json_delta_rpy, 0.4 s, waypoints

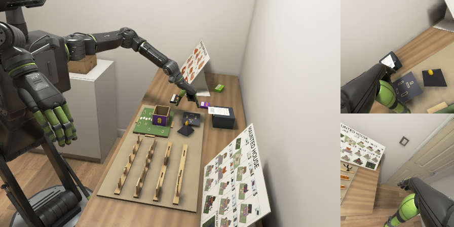R 534 -227 428, 0 0 -100, 100 0 0, 96, tips 15 -12 123, 21 106 124, 4 106 125, -13 107 122, -28 104 102. L 461 587 112, 5 -3 -100, -89 -45 -3, 72, tips 15 12 123, 15 -106 124, 6 -44 74, -10 -40 66, -22 -39 60. Base. Camera 1039 -524 806, -45 73 -52, 83 56 7

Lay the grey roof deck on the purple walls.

{"right": {"position": {"x": 0.2, "y": 0.0, "z": -0.1}, "rotation": {"roll": 0.1, "pitch": 0.0, "yaw": 0.0}}, "left": {"position": {"x": 19.4, "y": 18.2, "z": -28.1}, "rotation": {"roll": 2.1, "pitch": 0.4, "yaw": -1.3}, "grip": 0.74, "thumb": {"thumb_x": 0.0, "thumb_y": 0.0, "thumb_z": 0.1}, "index": {"index_x": 0.1, "index_y": 0.9, "index_z": 0.2}, "middle": {"middle_x": -0.1, "middle_y": 0.7, "middle_z": 0.4}, "little": {"little_x": -0.1, "little_y": -0.1, "little_z": -0.3}}, "base": {"forward": 0.0, "left": 0.2, "turn_left": 0.0}}
